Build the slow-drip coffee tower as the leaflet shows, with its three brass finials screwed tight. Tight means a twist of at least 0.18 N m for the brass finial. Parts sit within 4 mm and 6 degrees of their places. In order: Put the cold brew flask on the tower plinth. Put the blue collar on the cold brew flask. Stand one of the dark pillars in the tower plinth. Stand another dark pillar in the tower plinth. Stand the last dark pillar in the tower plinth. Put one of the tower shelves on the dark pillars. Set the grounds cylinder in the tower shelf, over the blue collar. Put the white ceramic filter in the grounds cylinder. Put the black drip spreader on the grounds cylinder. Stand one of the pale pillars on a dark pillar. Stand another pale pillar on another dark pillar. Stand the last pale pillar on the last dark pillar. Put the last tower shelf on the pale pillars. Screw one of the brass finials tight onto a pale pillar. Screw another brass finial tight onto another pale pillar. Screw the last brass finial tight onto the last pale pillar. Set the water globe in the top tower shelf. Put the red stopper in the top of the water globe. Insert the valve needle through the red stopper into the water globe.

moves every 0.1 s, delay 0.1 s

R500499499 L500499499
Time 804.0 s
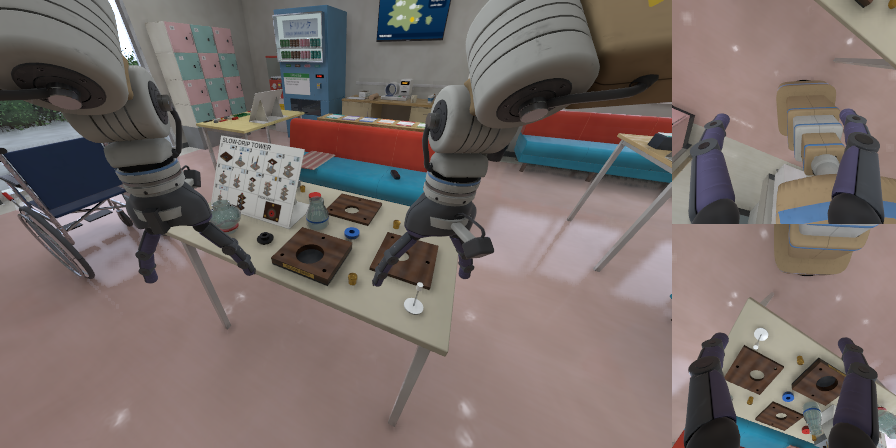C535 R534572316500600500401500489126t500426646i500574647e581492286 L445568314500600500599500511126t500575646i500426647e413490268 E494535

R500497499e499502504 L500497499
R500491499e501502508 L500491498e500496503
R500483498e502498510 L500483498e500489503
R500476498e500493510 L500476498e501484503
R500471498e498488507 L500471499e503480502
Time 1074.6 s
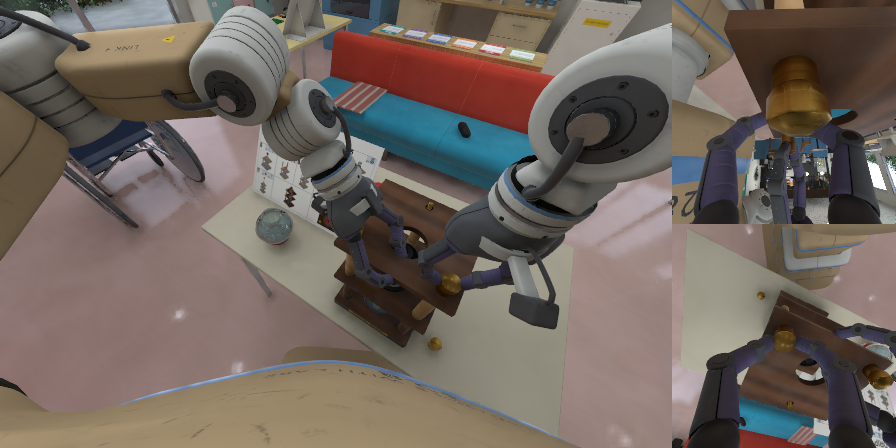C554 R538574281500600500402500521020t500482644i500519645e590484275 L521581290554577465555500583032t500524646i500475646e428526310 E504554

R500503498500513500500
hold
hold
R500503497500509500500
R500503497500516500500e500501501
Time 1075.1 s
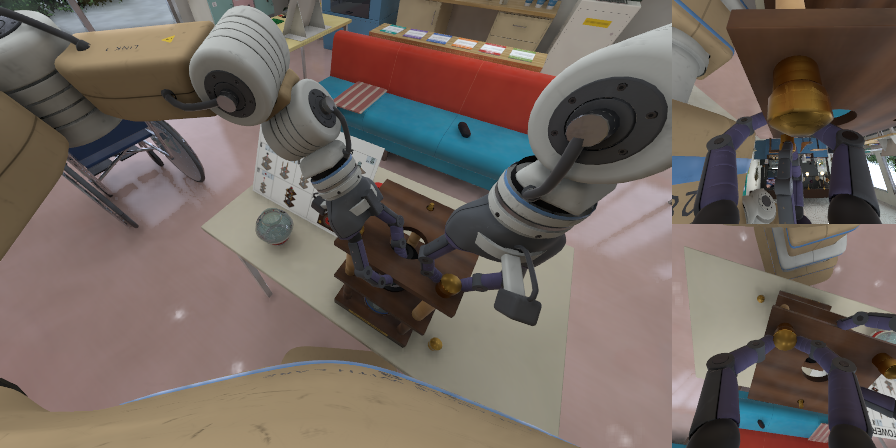C554 R538575281500600500406500535019t500483644i500519645e590484275 L521581290553577465555500583032t500524646i500475646e428526310 E504554

R500502497499513500500
R500502498
hold
hold
hold
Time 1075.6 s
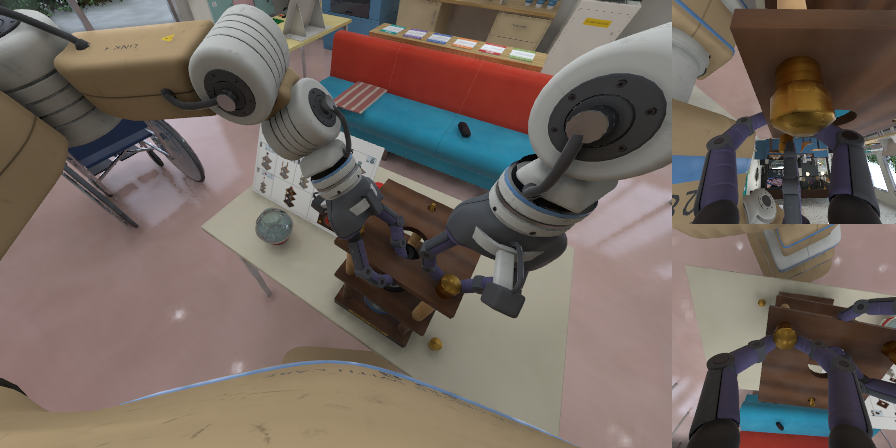C554 R538574281500600500412501548018t500484644i500518645e590484275 L521581290553577464556500583032t500524646i500475646e428525310 E504554

R499502497500509500500
R499502497500516500500
R499502497500513500500
hold
hold
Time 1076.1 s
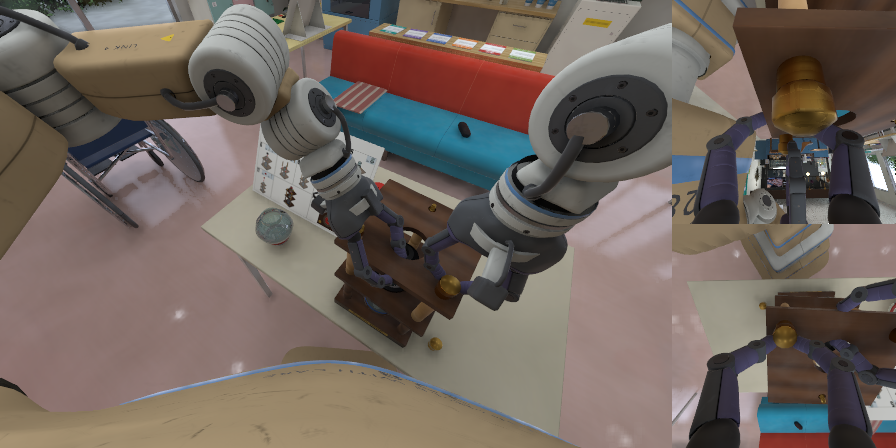C554 R538574281501600500421501561017t500484643i500517645e590484275 L520581290553577464556500583032t500523646i500475646e428525310 E504554

R499499497
R499497497
R499497498
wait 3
Rt500509497i500484494
Rt500500499i500499500
Rt500498500i500502500
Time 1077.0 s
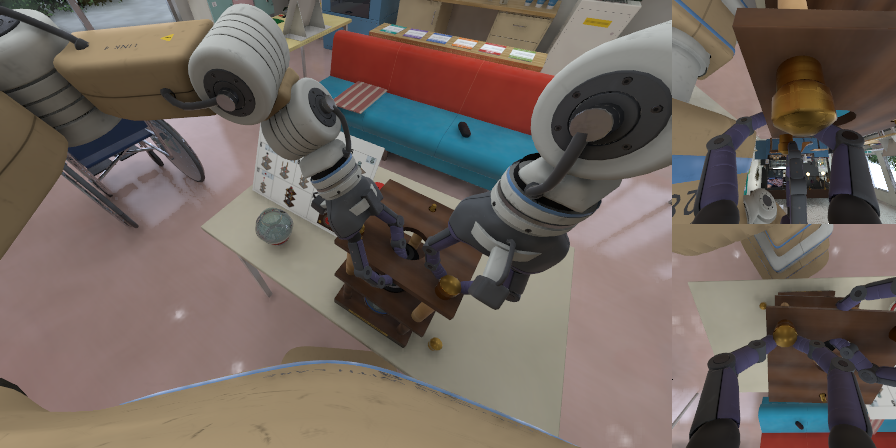C554 R538574281501600500421501561017t500484644i500518646e590484274 L520581290553577464556500583032t500523646i500474646e428525310 E504554

Rt500496500i500504500
Rt500494501i500506500
Rt500492501i500506500
Rt500493501i500505500
Rt500496501i500503500
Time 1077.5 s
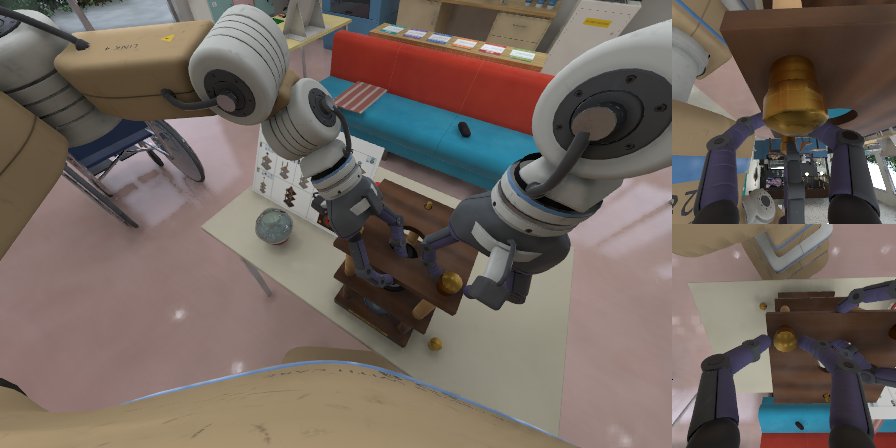C554 R538574281500600500421501561034t500475645i500525646e590484274 L521581290554577465555500583032t500524646i500475646e428526310 E504554

R499499498500489500500
R499499498500468500500e500499500
R499498498500452500500
R499498498500447500500
R499499498500446500500e500499500
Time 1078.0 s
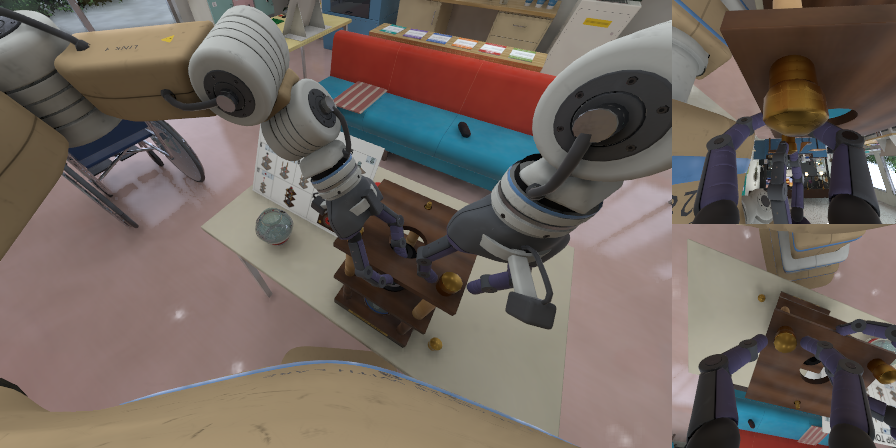C554 R538574280500600500402501518038t500473646i500527646e590484274 L521581290554577465555500584032t500524646i500475646e428526310 E504554

R498499498500445500500
R498499498500446500500
R499499498500446500500
R499499498500446500500e500499499
R499498498500445500500
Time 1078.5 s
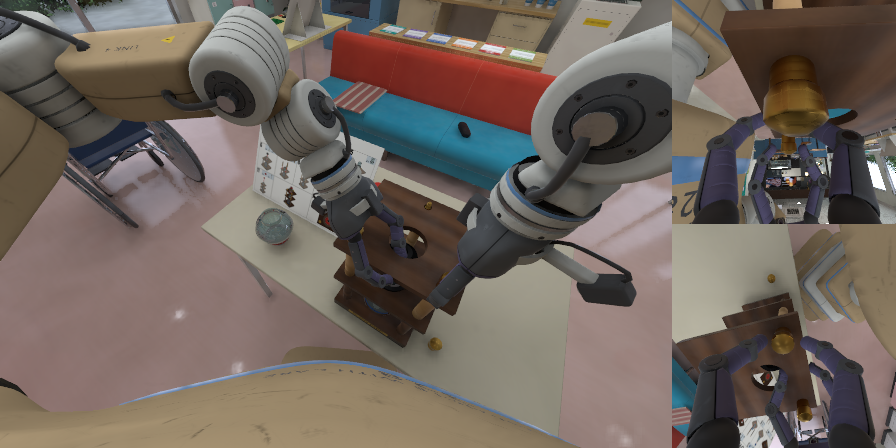C554 R538574280500600500430500429038t500473646i500527646e590484274 L521581290554577465555500584032t500524646i500475646e428526310 E504554

R498498498500447500500
R498499498500447500500
R499499498501447500500e500499500
R499499498501445500500
R499498498500445500500
